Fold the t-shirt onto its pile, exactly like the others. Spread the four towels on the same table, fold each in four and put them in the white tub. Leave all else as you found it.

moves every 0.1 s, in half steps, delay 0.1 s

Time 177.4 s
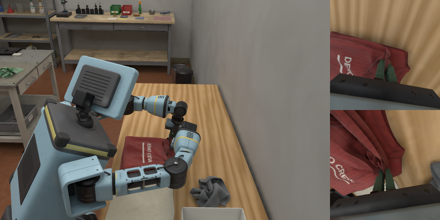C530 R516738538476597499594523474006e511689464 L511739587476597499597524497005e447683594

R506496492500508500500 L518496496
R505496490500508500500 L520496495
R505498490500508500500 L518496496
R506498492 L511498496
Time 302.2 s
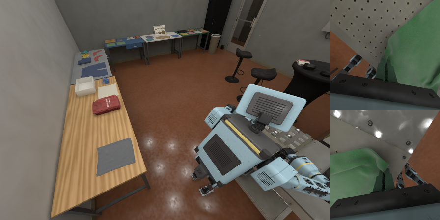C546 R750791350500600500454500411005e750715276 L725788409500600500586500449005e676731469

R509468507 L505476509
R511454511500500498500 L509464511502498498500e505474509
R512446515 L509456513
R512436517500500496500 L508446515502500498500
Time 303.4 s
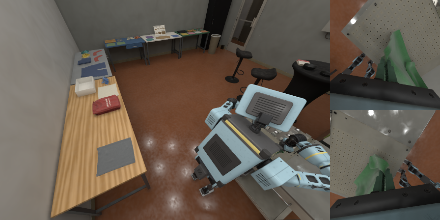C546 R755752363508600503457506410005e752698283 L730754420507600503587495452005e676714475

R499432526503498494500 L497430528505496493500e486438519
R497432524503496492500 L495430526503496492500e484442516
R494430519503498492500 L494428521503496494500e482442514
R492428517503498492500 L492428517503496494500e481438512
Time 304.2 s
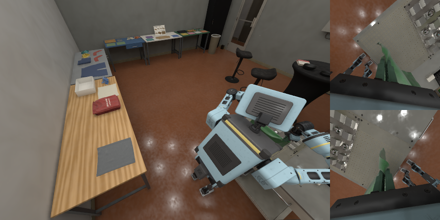C546 R752722371517598507461514409005e751682291 L726723428517598508589488456005e669689481

R492470503500500496500 L492470503500498498500e487480505
R496484502 L498484502e496488500
Le498498502
L500498500
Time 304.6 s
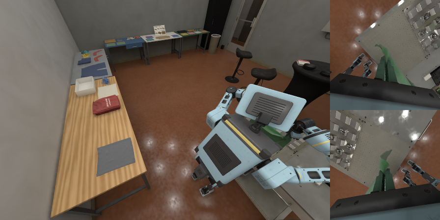C546 R750716372519598508461515409005e750678293 L725718429518598509589487457005e667683482

L500498500500500498500
hold
hold
hold
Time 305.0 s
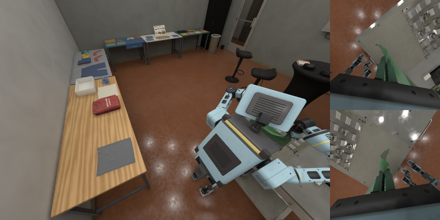C546 R750716372519598508461515409005e750678293 L725717429519598509589487457005e667683482

hold
hold
hold
hold
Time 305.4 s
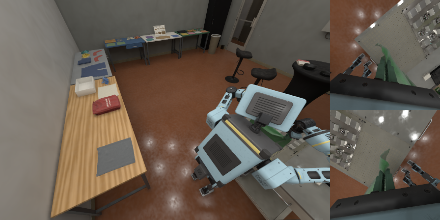C546 R750716372519598508461515409005e750678293 L725717429519598509589487457005e667684482

hold
hold
hold
hold
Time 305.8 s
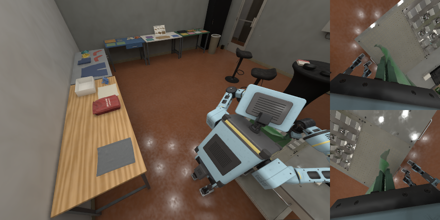C546 R750716372519598508461515409005e750678293 L725717429519598509589487457005e667684482

hold
hold
hold
hold
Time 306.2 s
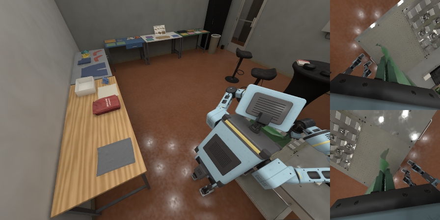C546 R750716372519598508461515409005e750678293 L725717429519598509589487457005e667684482

hold
hold
hold
hold
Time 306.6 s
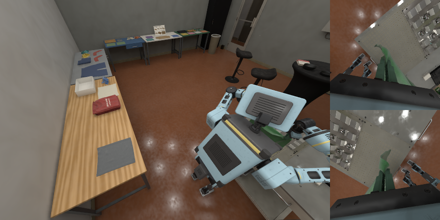C546 R750716372519598508461515409005e750678293 L725717429519598509589487457005e667684482

hold
hold
hold
hold
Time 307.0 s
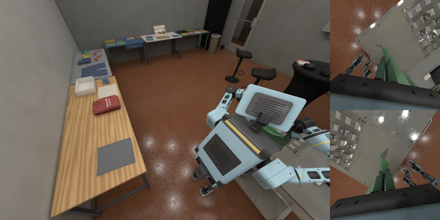C546 R750716372519598508461515409005e750678293 L725717429519598509589487457005e667684482

hold
hold
hold
hold
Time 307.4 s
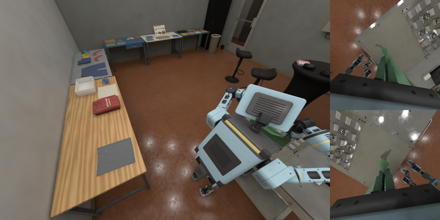C546 R750716372519598508461515409005e750678293 L725717429519598509589487457005e667684482

hold
hold
hold
hold
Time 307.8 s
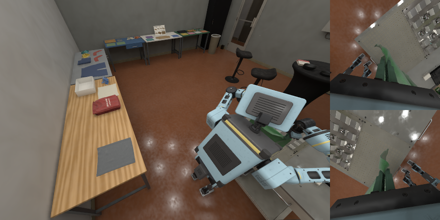C546 R750716372519598508461515409005e750678293 L725717429519598509589487457005e667684482

hold
hold
hold
hold
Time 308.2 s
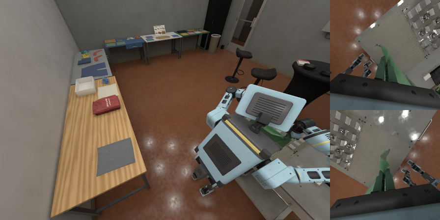C546 R750716372519598508461515409005e750678293 L725717429519598509589487457005e667684482

hold
hold
hold
hold
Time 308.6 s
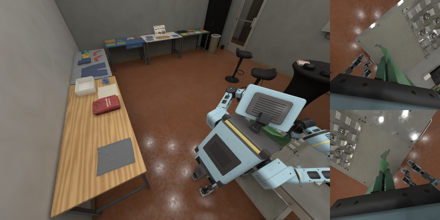C546 R750716372519598508461515409005e750678293 L725717429519598509589487457005e667684482

hold
hold
hold
hold
hold
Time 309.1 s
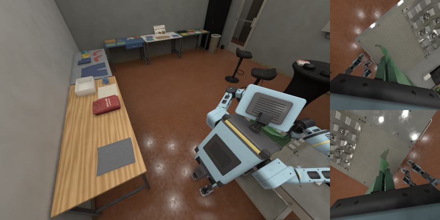C546 R750716372519598508461515409005e750678293 L725717429519598509589487457005e667684482

hold
hold
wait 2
B500500502
B500502506
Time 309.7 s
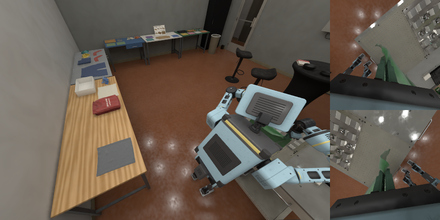C546 R750716372519598508461515409005e750678293 L725717429519598509589487457005e667684482

B501504513
R500500502 B502505519
B502506526
B502508531
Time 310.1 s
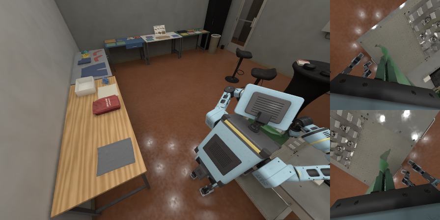C546 R749716378519598509464515408005e752678299 L722717434518598509591487460005e662684484

B502510537
B502512543
B503513549
B504514554
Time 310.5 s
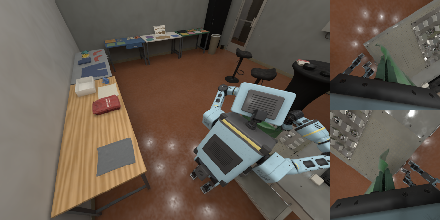C546 R745716395518598511475515404005e756678317 L711717447517598511595487470005e646684491

B504515558
B503517562
B503518567
B504519571
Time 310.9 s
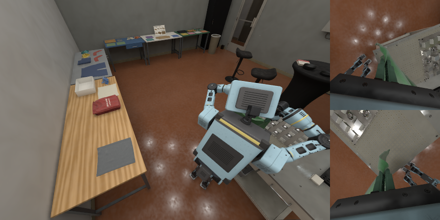C546 R735716421515598514492515401005e759678346 L692718466515598514598487488005e619684498

R498500500500498500500 B504519573
B504520576
B504521578
B504522581
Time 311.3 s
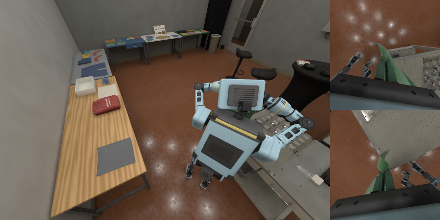C546 R714717450512598517515515402005e755678383 L662718485512598517599487510005e585684499

B504522582
B504522583
B505522583
B505522583
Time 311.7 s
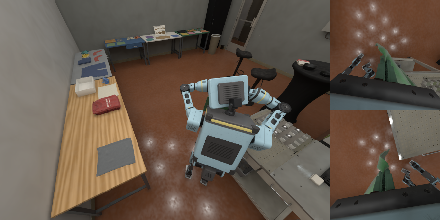C546 R684716477507598519539515409005e741678422 L625718498507598520593486535005e546684492

B504522582
L498500500500498502500 B504522582
R500498498 B504521579
B504520577
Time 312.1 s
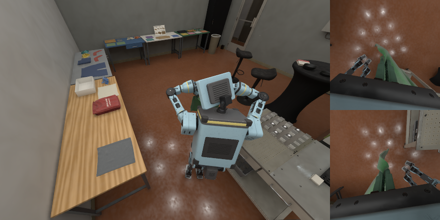C546 R648716496502598520561515422005e717678457 L585718501501598521581487557005e511684475

B504520575
B504519573
B504518569
B503517565
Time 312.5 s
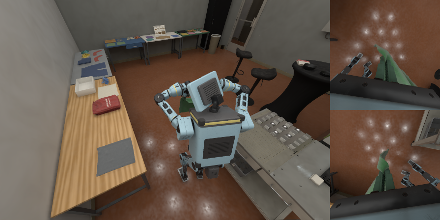C546 R612716504497598520577515439005e688678483 L550718494496598520565487575005e484683452

B503516561
B503515556
B503514551
B503512546
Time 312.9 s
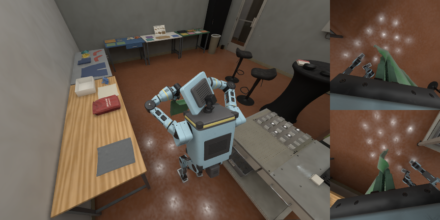C546 R581716504493598519588515454005e660678498 L523718483492598519550487586005e466683429

B503511541
B503509536
B502508529
B501506523
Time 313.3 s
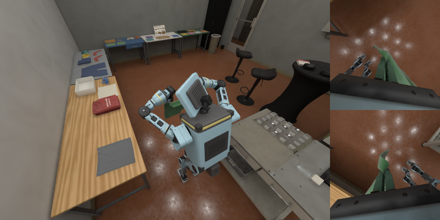C546 R561716501491598518593515466005e640678505 L505718472490598518538487591005e456683412

B501504517
B501503511
hold
B502499503
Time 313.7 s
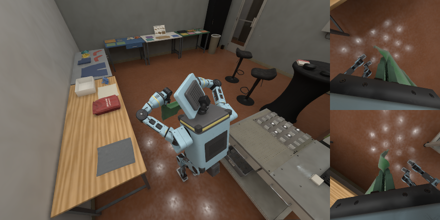C546 R553716499490598518595515471005e631678507 L499717467489598517533487593005e453683404

B507497507
B512496514
B518494520
B523492525
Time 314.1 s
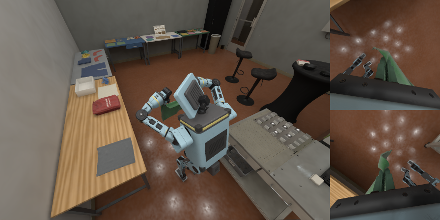C546 R550716501489598518595515474005e628678511 L497717468488598517531487594005e452683404

B527490530
B532489536
B537488541
B542486545
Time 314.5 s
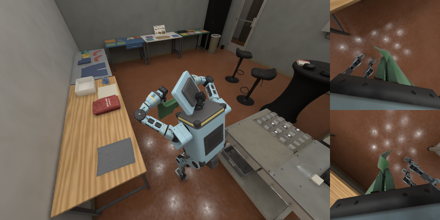C546 R536716510488598517597515483005e614678527 L487717472487598516522487597005e448683404

B546485550
L500502502500500500500 B549484554
R500500500500500500500 L500500500 B552483558
R498500500 B556482561
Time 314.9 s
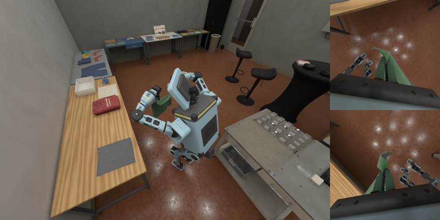C546 R512716522485598515599515498005e586678550 L469718476485598514507487599005e441684403

B559481565
B562481568
B564480570
B566480572
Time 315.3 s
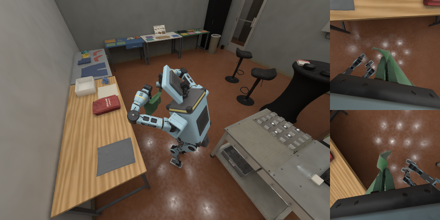C546 R480716531483598511597515517005e546678574 L446717478482598511488487598005e433684400

B567480573
B568479575
B569479575
B570479576
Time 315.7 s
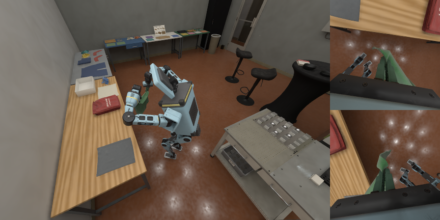C546 R440716533481598507591515539005e495678590 L420717474480598507466487593005e425683396

B570479576
B568479575
B567479573
B566480572
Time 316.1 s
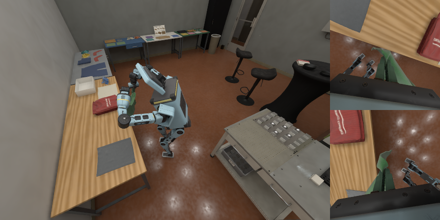C546 R400716527480598502580515559005e441678595 L394718465479598502445487582005e417683389

B564480570
B562481568
B559481565
B556482561
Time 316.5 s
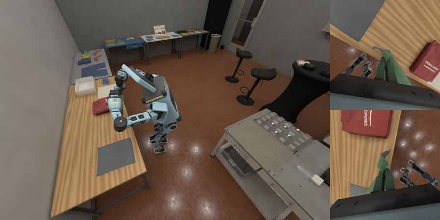C546 R365716512480598498565515575005e390678587 L373717450479598497428487568005e412684382

B553483558
B550484555
B545485551
B541486545
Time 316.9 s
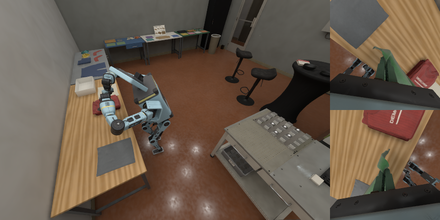C546 R339716494480598494550515585005e350678573 L358717435480598493417487554005e409683375

B537487540
B532489536
B527491531
B523492525
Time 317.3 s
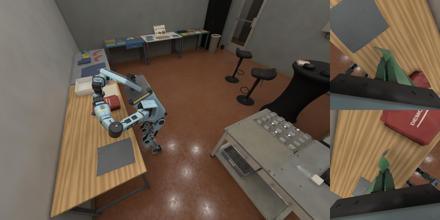C546 R323716479481598492539515591005e324678558 L349718422481598491411487543005e408683370

B518493519
B512495514
B507498508
hold
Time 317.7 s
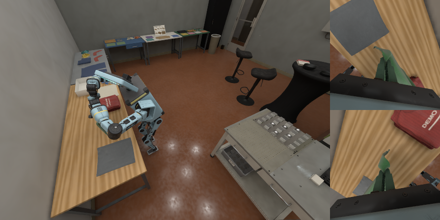C546 R316717471482598491533515593005e311678550 L345718416482598490408487537005e407683367

hold
hold
hold
hold
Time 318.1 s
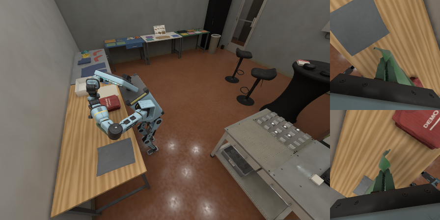C546 R316716470482598491532515593005e311678549 L346717415482598490408487537005e407683367

hold
hold
hold
R500500500500500500500
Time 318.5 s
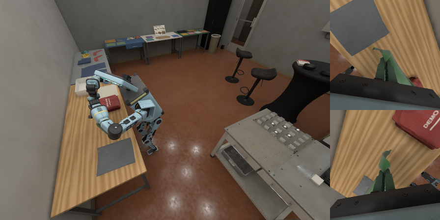C546 R316716470482598491532515593005e311678549 L346718415482598490408487537005e407683367

hold
hold
hold
hold
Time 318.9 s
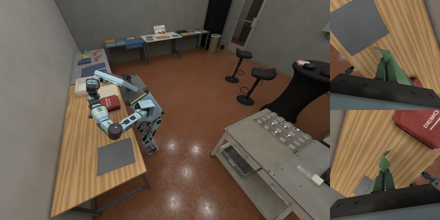C546 R316716470482598490533515593005e310678549 L346718415482598490408487537005e407683367

hold
L500500500
hold
hold
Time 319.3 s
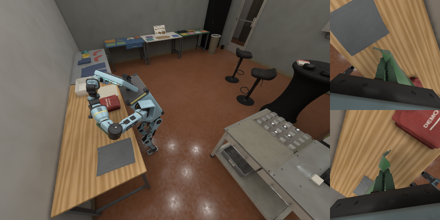C546 R316716470482598490533515593005e310678549 L346717415482598490408487537005e407683367

hold
hold
hold
hold
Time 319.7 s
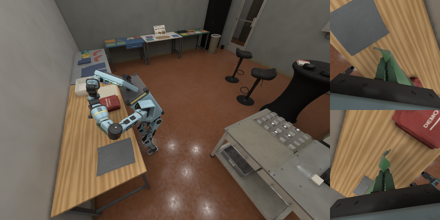C546 R316716470482598490533515593005e310678549 L346718415482598490408487537005e407683367

hold
hold
hold
hold
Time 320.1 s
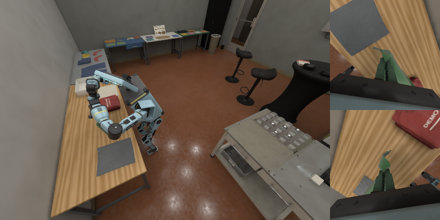C546 R316716470482598490533515593005e310678549 L346718415482598490408487537005e407683367

hold
hold
hold
hold
